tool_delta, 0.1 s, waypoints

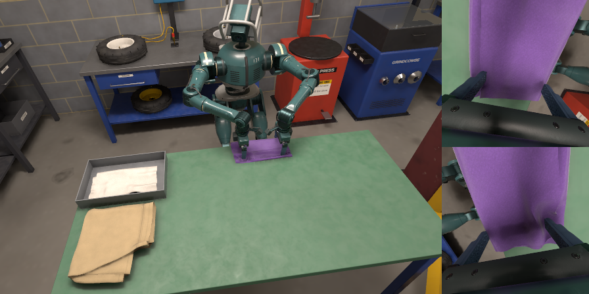R 61 979 1026, -1 99 14, 14 14 -98, 109. L 259 979 1042, -2 99 15, -13 -15 98, 109. Base. Camera 1823, -3 69 73, 100 5 0

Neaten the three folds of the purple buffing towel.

R499495504500500500499 L500504505498500500499
